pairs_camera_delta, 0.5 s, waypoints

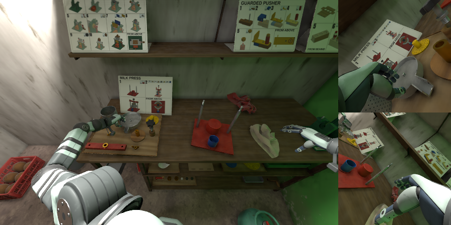R 542 123 547, -14 39 91, -31 -89 34, 81, tips 13 -10 103, 18 89 104, 3 90 105, -11 90 102. L -323 75 840, 13 47 87, -37 84 -39, 24, tips 13 -21 105, 18 -58 105, 3 -58 106, -11 -58 102. Base. Head 37 44. Camera 710, 0 -72 -69

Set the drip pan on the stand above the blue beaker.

R: position x=+0 y=+0 z=+0 thumb thumb_x=+0 thumb_y=+0 thumb_z=+0 | L: position x=+2 y=+28 z=+31 rotation rx=-0.3 ry=+0.3 rz=+0.2 grip=+1 thumb thumb_x=+0 thumb_y=+0 thumb_z=+0 index index_x=+0 index_y=+1 index_z=+0 middle middle_x=+0 middle_y=+0 middle_z=+0 | base forward=+0 left=+0 turn_left=+0.0
